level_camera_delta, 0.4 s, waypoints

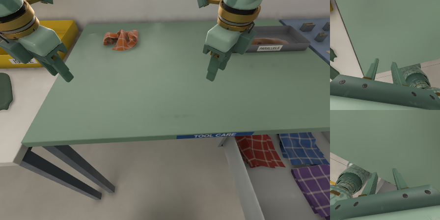R 132 253 326, 1 100 10, 66 -8 74, 42. L -259 249 310, -1 98 18, 90 9 -43, 36. Base. Head -3 52. Camera 1274, 0 79 61, 100 0 0

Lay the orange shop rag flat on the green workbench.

R500500500 L499500500 B543506500 E500500
